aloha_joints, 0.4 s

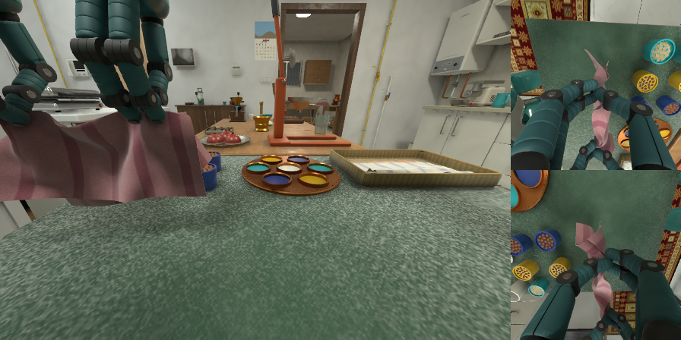R joints 124 24 -71 93 100 -94 -84, 394 112 173, 1 0 -100, -100 -1 -1, 0, tips 0 13 137, 12 21 145, -12 22 145. L joints 146 92 -111 132 -69 78 62, 373 249 171, -1 -1 -100, 100 -1 -1, 0, tips 0 5 141, 12 -5 143, -12 -4 146. Torso joints 397. Base. Head 0 22. Camera 190 1 180, 93 0 -38, 0 -100 0
[2.549, 1.613, -1.938, 2.312, -1.212, 1.358, 1.082, 0.00, 0.000, 0.005, 0.141, 0.012, -0.005, 0.143, -0.012, -0.004, 0.146, 2.169, 0.417, -1.234, 1.619, 1.738, -1.644, -1.460, 0.00, 0.000, 0.013, 0.137, 0.012, 0.021, 0.145, -0.012, 0.022, 0.145, 0.397, 0.000, 0.000, 0.000, -0.001, 0.385]

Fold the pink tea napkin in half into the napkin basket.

[2.549, 1.609, -1.937, 2.312, -1.211, 1.357, 1.085, 0.00, 0.000, -0.018, 0.127, 0.012, 0.012, 0.134, -0.012, 0.021, 0.131, 2.168, 0.420, -1.233, 1.623, 1.738, -1.643, -1.460, 0.00, 0.000, 0.026, 0.126, 0.012, 0.000, 0.137, -0.012, 0.003, 0.138, 0.397, 0.000, -0.037, 0.000, 0.000, 0.383]
